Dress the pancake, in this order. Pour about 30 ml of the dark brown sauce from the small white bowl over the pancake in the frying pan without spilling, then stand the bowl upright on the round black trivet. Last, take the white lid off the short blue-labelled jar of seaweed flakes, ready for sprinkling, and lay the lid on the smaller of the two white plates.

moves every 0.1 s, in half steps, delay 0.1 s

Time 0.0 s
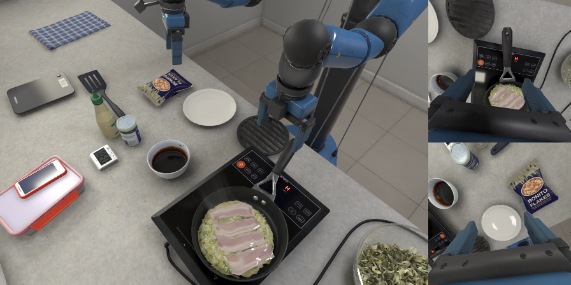C551 R469618431493599488471510595094e530591485 L539616349500600500565500424094e597583398

hold
R496496496498500504500 L496500498499506501500
R491490490497498508500 L487500498494516503493
R480480475493494519500 L475500496488534505500
R467470460489492532500 L461500492481554506493
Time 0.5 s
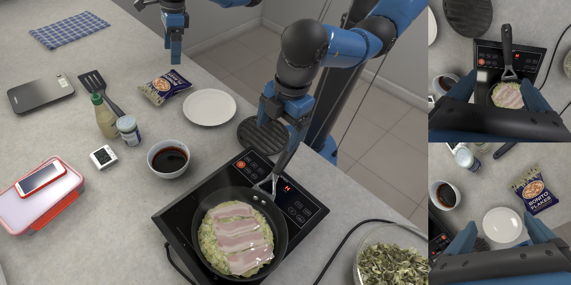C551 R466616428485598485468510594094e531591484 L536616348498600496554498416087e596583399

R456460448487490542500 L447498492474572507500
R448452437485488549500 L437494493469584507493
R444444432482488552500 L434492493463588504500
R445442431480488553500 L434488495459588499493
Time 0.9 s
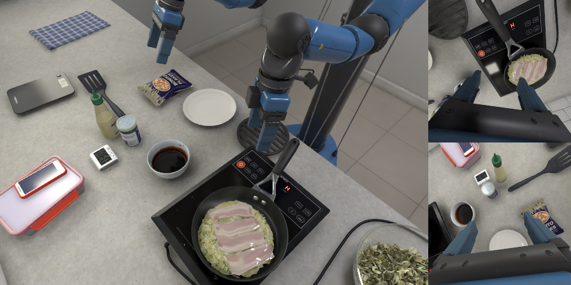C551 R455606415455585472457507590094e533591481 L523616346485596478497477403073e593583404

R449446435482488552500 L434484498456588496500
R456452443485488546500 L432480499454586493494
R467462457487492536500 L432476505451584491500
R479474473490494525500 L434474508448582488493
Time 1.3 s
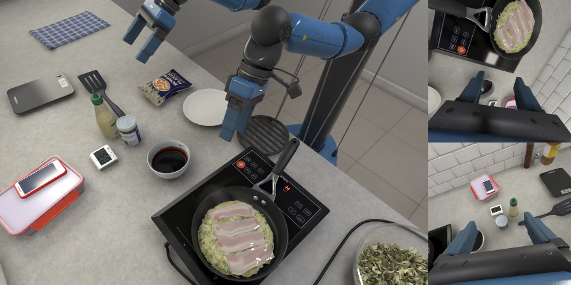C551 R445595402433562459448501586094e535591479 L507611346469587461439451438060e591585409

R491486487 L434470511446578485500
R497494494498500504500 L436466515441576483493
R499498499499500501500 L437462520439574480500
R501500501 L438460524437572479495
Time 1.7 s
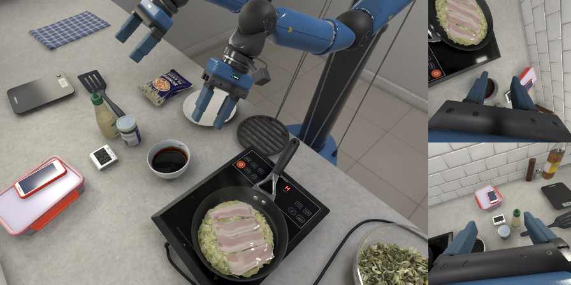C551 R444594400431558457447500585094e536591479 L493604350453572449414449507046e589586414

L445462526439564480500
L453466526443554482500
L464472522455540486500
L475480514471526491500
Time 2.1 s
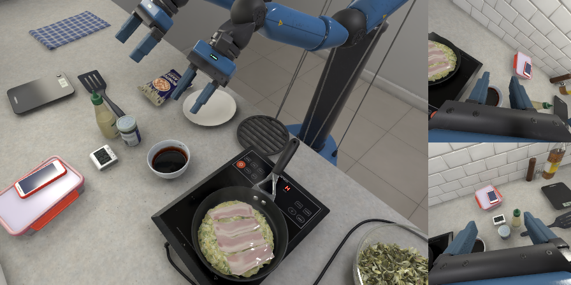C551 R444593401431558457447500585094e536591479 L482597355439557444423475559041e588587418

L488490508485514495500
L497496503
hold
hold
L500500500
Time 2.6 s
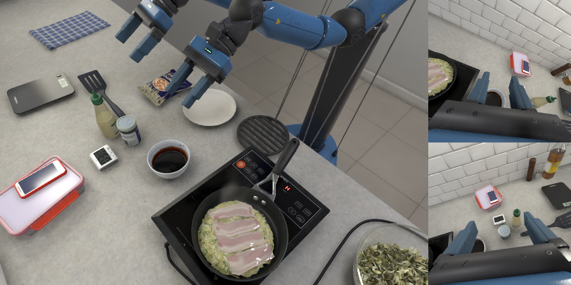C551 R444594400431558457447500585094e536591479 L480596356437554444426481565041e588587419

R500506500e500506500 L500506500e500506500
R500514500e500516500 L501514501e500516500
R500524500e500528500 L501526501e500526500
R500534500e500536500 L500534500e500536500
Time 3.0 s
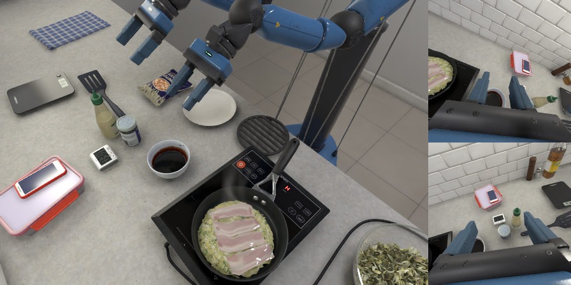C551 R444597400431557457447500585094e536594479 L481599356437554444426481565041e588591419

R500544500e501542501 L500542500e500542500
R500550500e503546503 L500550500e501544501
R500550500e503546503 L500552500e501544501
R501544501e501544501 L500544500e500542500
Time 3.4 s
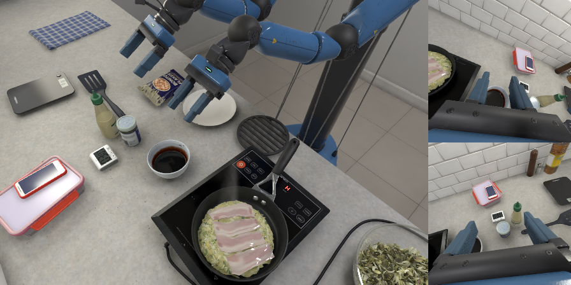C551 R444608400431558457447500585094e536604479 L480610356437554444426481565041e588600419

R501538501e500542500 L503538500e500540500
R500538500e500540500 L503538500e500540500
R500540500e500540500 L501542501e500540500
R500538500e500540500 L500540500e500540500
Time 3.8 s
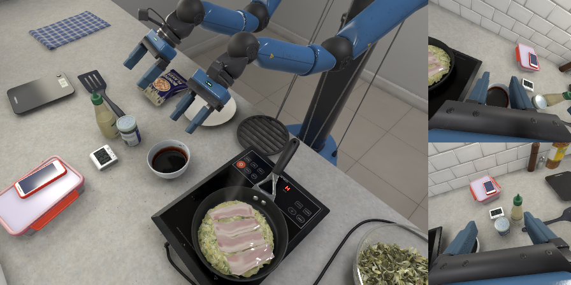C551 R444617400431558457447500585094e536613480 L481619356437554444426481565041e588609419

R500538500e500542500 L500540500e500540500
R500540500e500542500 L500540500e500540500
R501538501e500542500 L501538501e500540500
R501538501e500542500 L501538501e500540500
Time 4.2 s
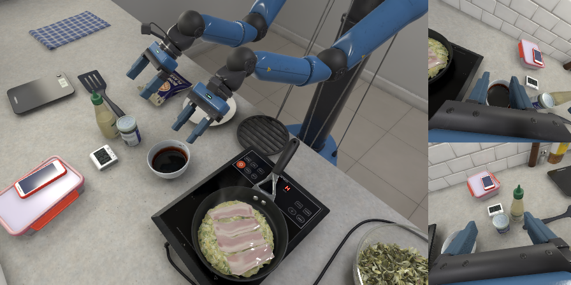C551 R444626401431558457447500585094e536622480 L481628356437554444426481565041e588618419

R500538500e500540500 L500538500e500540500
R500540500e500540500 L500538500e500540500
R500540500e501542501 L500540500e500540500
R501538501e500542500 L500540500e500540500
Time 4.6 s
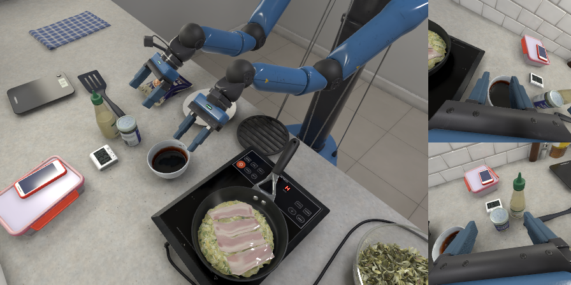C551 R444635401431558457447500585094e536631480 L480637356437554444426481565041e588628419

R501538501e500542500 L501540501e500542500
R500542500e500542500 L501540501e500542500
R501542499e500542500 L500540500e500542500
R501534499e499540499 L500536500e499540499
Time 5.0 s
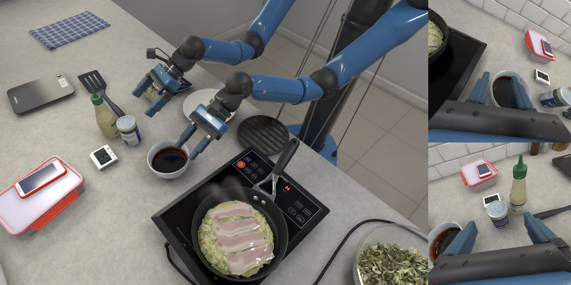C551 R444645401431558457447500585094e536641480 L480646356437554444426481565041e588637419

R500524500e497536497 L500526500e497536500
R500516500e499524499 L500514500e497522500
L501504501
R501500501
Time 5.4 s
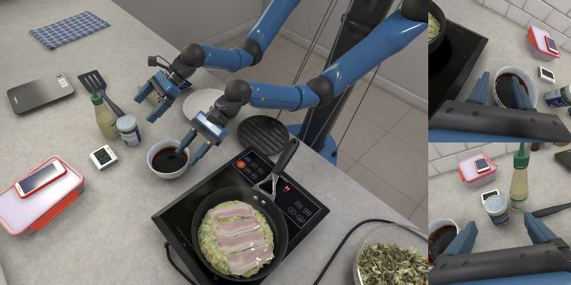C551 R444648400431557457447500585094e535646479 L480650356437554444426481565041e588642419

hold
hold
hold
L497506497
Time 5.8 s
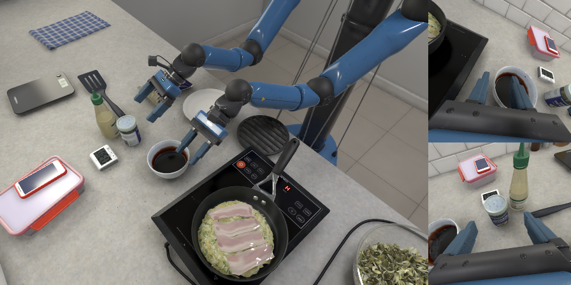C551 R444648400431558457447500585094e536646479 L481650356437554444426481565041e588642419

L493512495
L488518492
L484526488
L482534484
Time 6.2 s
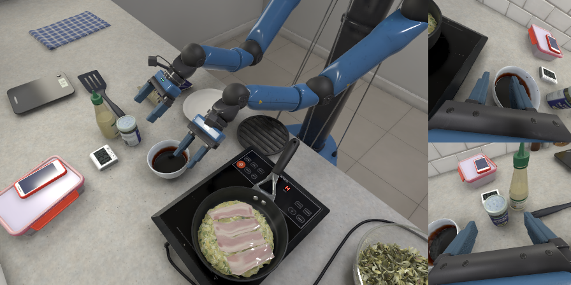C551 R444648400431558457447500585094e536646479 L478655354437554444426481565041e586640418

L482536484
L485532487
L488530489
L492520491
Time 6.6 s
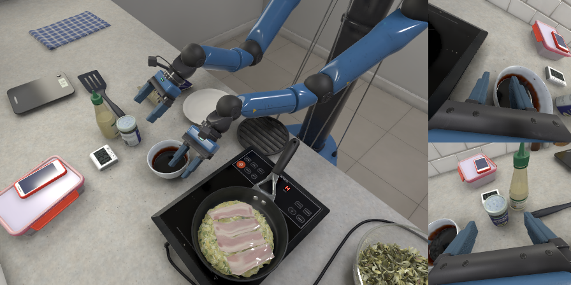C551 R444648400431558457447500585094e536646479 L474662351437554444426481565041e584636416

L496510496
L499504499
hold
hold
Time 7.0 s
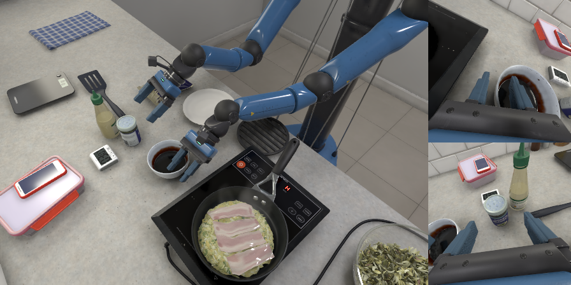C551 R444648400431558457447500585094e536646479 L473664350437554444426481565041e583635415

L500498500500500500460
hold
hold
hold
hold
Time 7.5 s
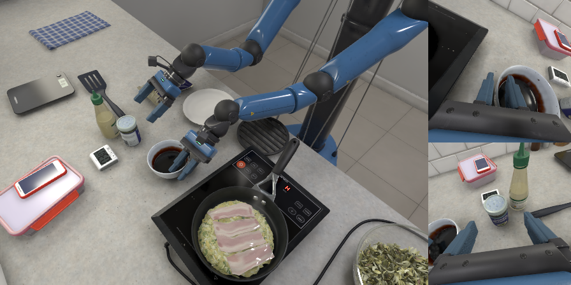C551 R444648400431558457447500585094e536646479 L473664350437555444426481565015e583635415

hold
hold
hold
hold
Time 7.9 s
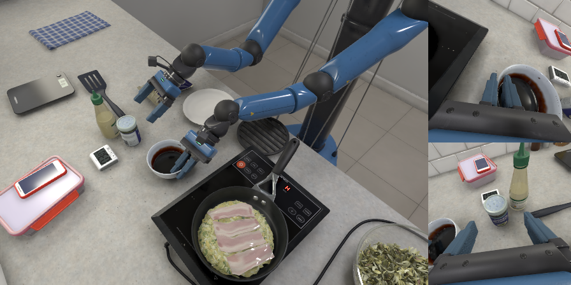C551 R444648400431558457447500585094e536646479 L473664350437555444426481565014e583635415

hold
L500496500
hold
hold
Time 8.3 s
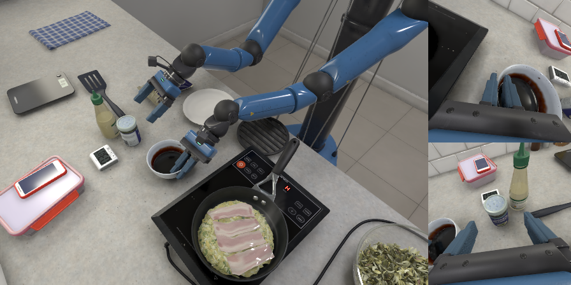C551 R444648400431558457447500585094e536646479 L473664350438555444426481565014e583634415

hold
L501490501
L501482501
L503472500
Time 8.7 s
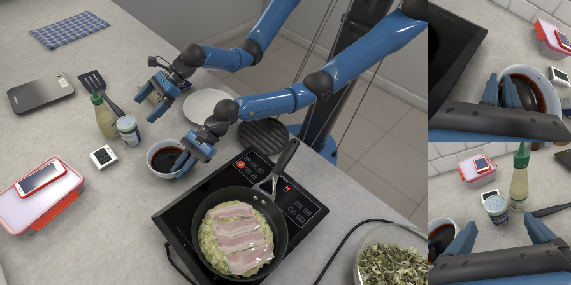C551 R444648400431558457447500585094e536646479 L473662350437555444426481565014e583634415

L504462499
L510450493500498500500
L520440487500494500500
L531436477499492499500
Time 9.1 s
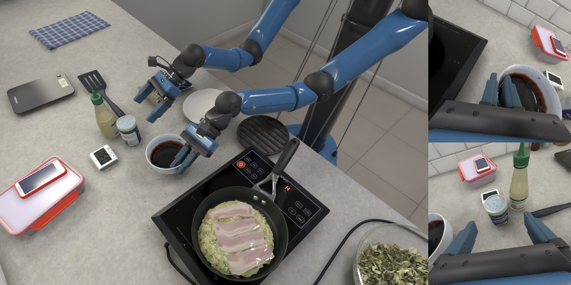C551 R444648400431558457447500585094e536646479 L476652348439555443425482563014e583634415

L540436469497490497500
L549440459497486497500
L558444450497484497500
L566450445497484494500
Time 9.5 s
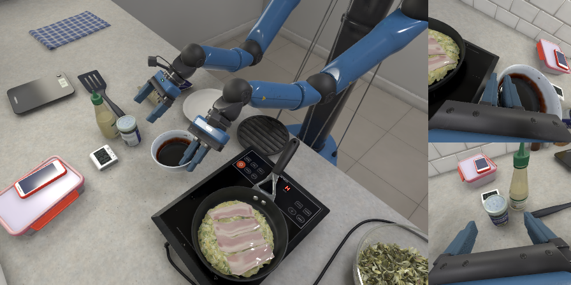C551 R444648400431558457447500585094e536646479 L486639339446555436419486556014e585634411

L568456444497482494500
L571462441496482496500
L574464441495482494500
L574470441496480493500
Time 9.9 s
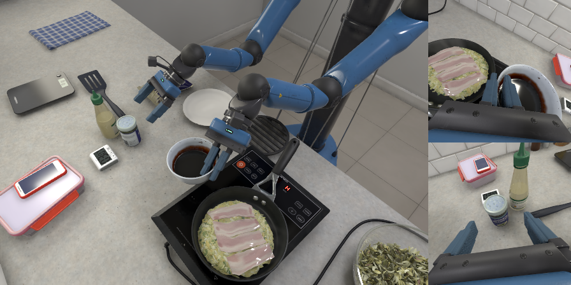C551 R444648400431558457447500585094e536646479 L501631326458556428411492546014e587633406

L574470441497480494500
L574474441496480496500
L575478440496480496500
L577484439496480493500
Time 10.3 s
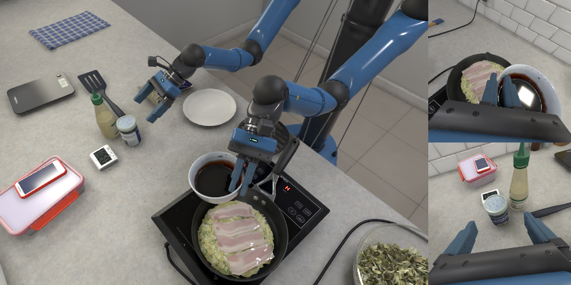C551 R444648400431558457447500585094e536646479 L518626313472555421405498532014e590632400

L575490443496482493500
L571496447496484493500
L565500449495484491500
L556500455494488487500
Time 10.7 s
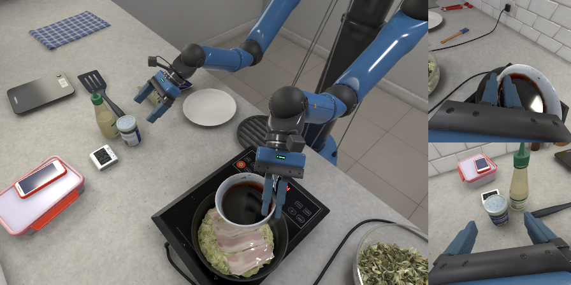C551 R444648400431558457447500585094e536646479 L533626300487554417402505519014e594632395

L547500463494492484500
L538498471494494484500
L528496477495496483500
L519492485495498486500
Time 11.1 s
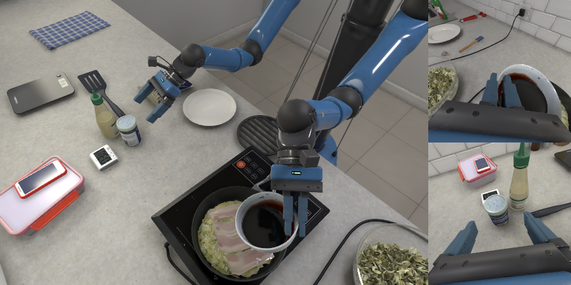C551 R444648400431558457447500585094e536646479 L542626292498551414403519514014e595630392

L513490491496500487500
L509492495498500491500
L506494497
L503498500499500499500
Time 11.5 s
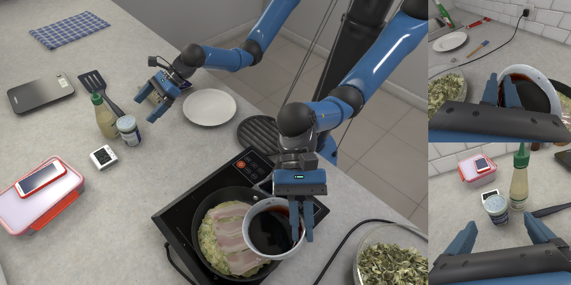C551 R444648400431558457447500585094e536646479 L544625290502549413404527513014e595629392

hold
hold
L500496503500500503500
hold
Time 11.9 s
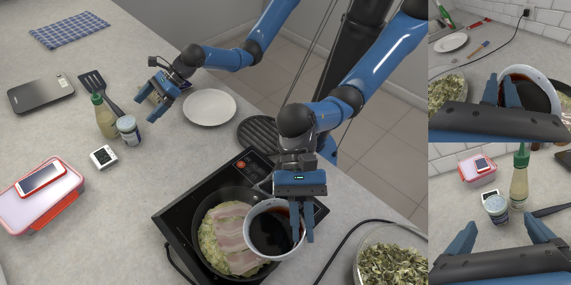C551 R444648400431558457447500585094e536646479 L544625290502549413405527513014e595629392

L500496503499500499500
L499494501497500494500
L494492503496500490500
L491492505497500484500
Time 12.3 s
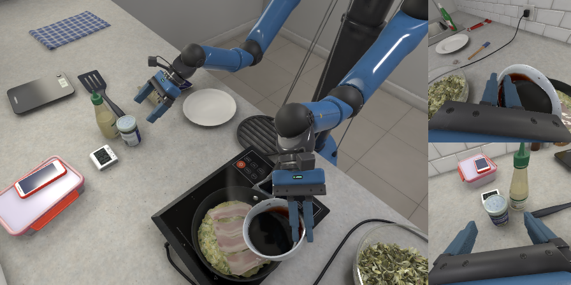C551 R444648400431558457447500585094e536646479 L543624290505547412406532512014e594628392

L490492507495500480500
L488488505494500478500
L488488505494500478500
L487488506495500477500
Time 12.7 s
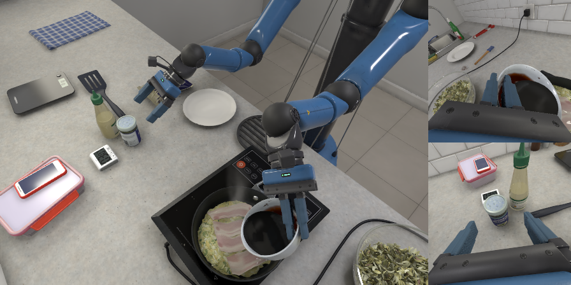C551 R444648400431558457447500585094e536646479 L541623291512542410413548510014e591624393

L487488506495500477500
L490490507494500478500
L490490507494500481500
L493492507495500486500
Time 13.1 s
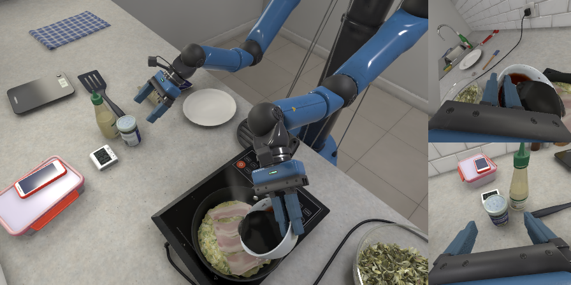C551 R444648400431558457447500585094e536646479 L538621292519535409423563508014e587620394

L497494508498500491500
L500496508499500496500
L502496509
L502496509
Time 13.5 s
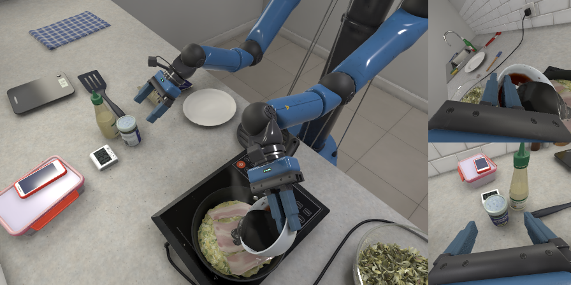C551 R444648400431558457447500585094e536646479 L538621294521533408426567507014e587620395

L502498509500500500500
L501498510
L501498510
L502496509
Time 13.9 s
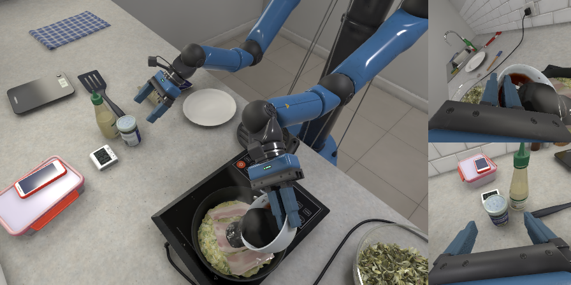C551 R444648400431558457447500585094e536646479 L538621295521533408426567507014e587622396

L502496509
L502498509
L502498509
L502498509
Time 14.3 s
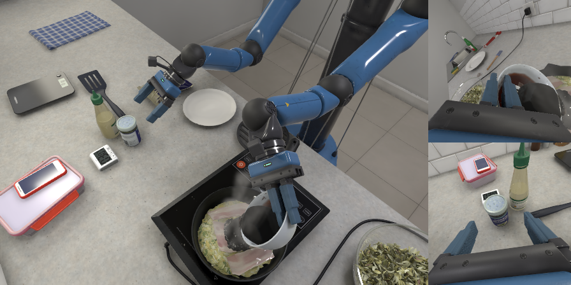C551 R444648400431558457447500585094e536646479 L538621297521533408426567507014e587624397

L502498509
L502498509
L501496507
L501496507
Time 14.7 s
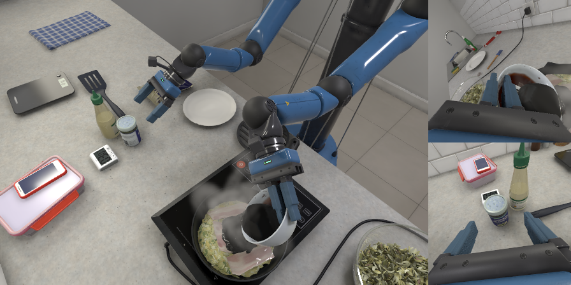C551 R444648400431558457447500585094e536646479 L538621298521533408426567507014e587625398

L501496510
L501498510
L504498507500500503500
L505500506501500507500
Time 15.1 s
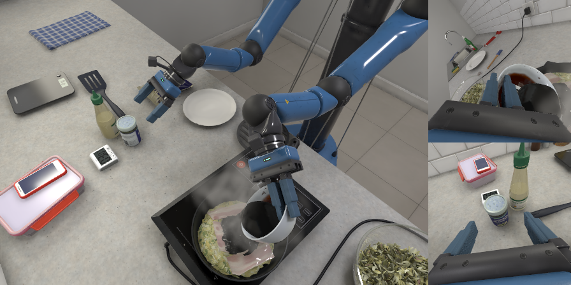C551 R444648400431558457447500585094e536646479 L538621300521533408425566507014e588627399

L508502503504500513500
L511504501505500517500
L513504499505500520500
L513506499505500523500
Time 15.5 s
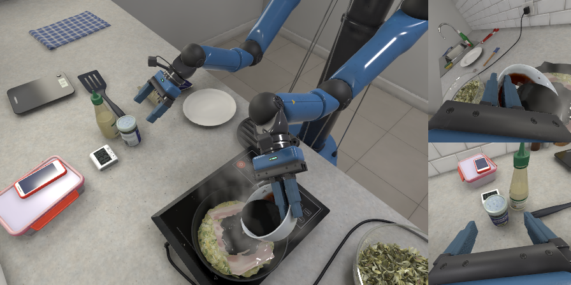C551 R444648400431558457447500585094e536646479 L540622300516539409418556509014e590630398

L514506498506500524500
L514506498506500524500
L513506499506500522500
L510504499506500519500
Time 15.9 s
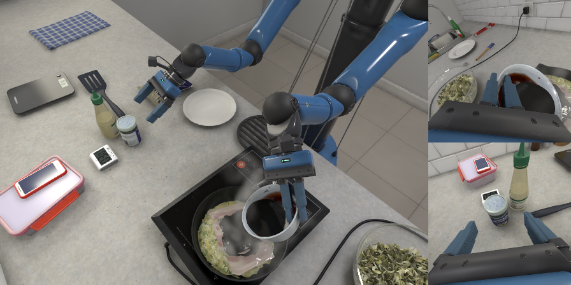C551 R444648400431558457447500585094e536646479 L543624299509545411409540512014e593633397

L507500499504500513500
L506500500502498509500
hold
L501496501500500503500
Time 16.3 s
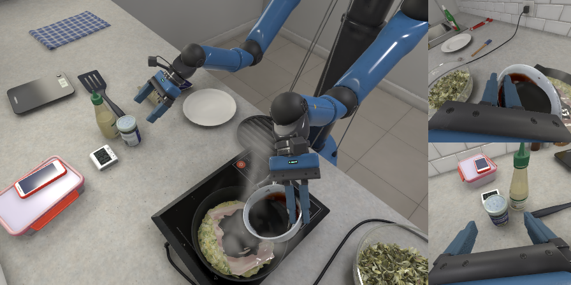C551 R444648400431558457447500585094e536646479 L544625299506548412407534512014e595634397

hold
hold
hold
hold
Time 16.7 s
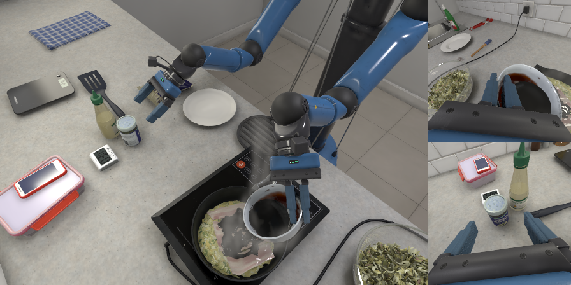C551 R444648400431558457447500585094e536646479 L544625299506548412407533512014e595634397

L500498503
hold
hold
L501498501
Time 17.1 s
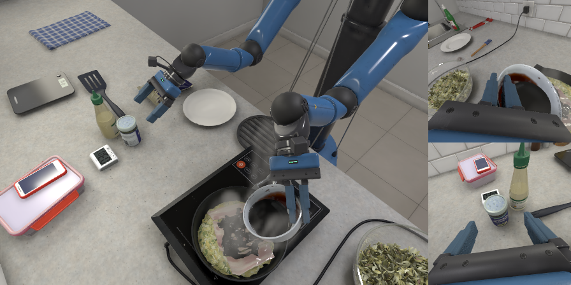C551 R444648400431558457447500585094e536646479 L544625299506548412407533512014e595634397

hold
hold
hold
hold
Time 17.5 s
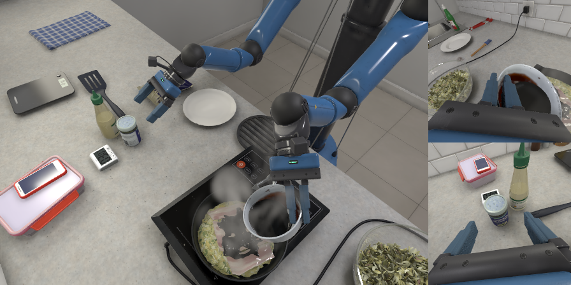C551 R444648400431558457447500585094e536646479 L544625299506548412407533512014e595634397

hold
hold
hold
hold
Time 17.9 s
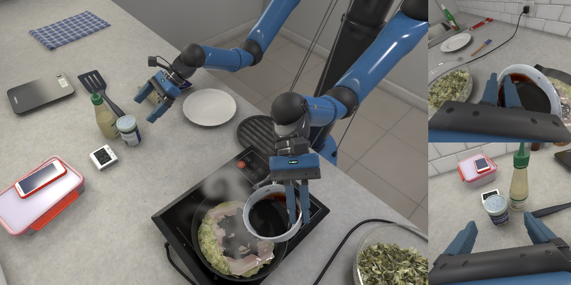C551 R444648400431558457447500585094e536646479 L544625299506548412407533512014e595634397

hold
hold
hold
hold
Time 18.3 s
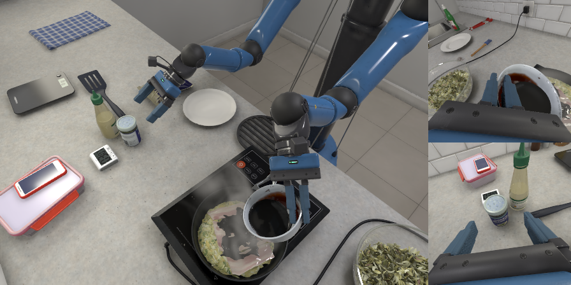C551 R444648400431558457447500585094e536646479 L544625299506548412407533512014e595634397

hold
hold
hold
hold
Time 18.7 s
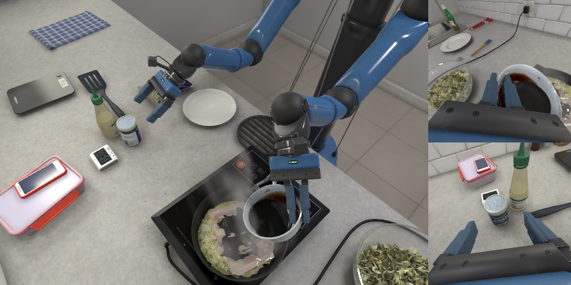C551 R444648400431558457447500585094e536646479 L544625299506548412407533512014e595634397

hold
hold
hold
hold
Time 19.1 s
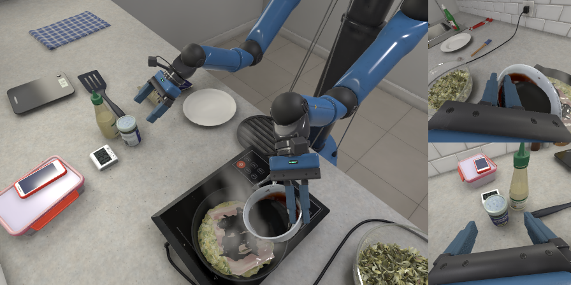C551 R444648400431558457447500585094e536646479 L544625299506548412407533512014e595634397

hold
hold
hold
hold
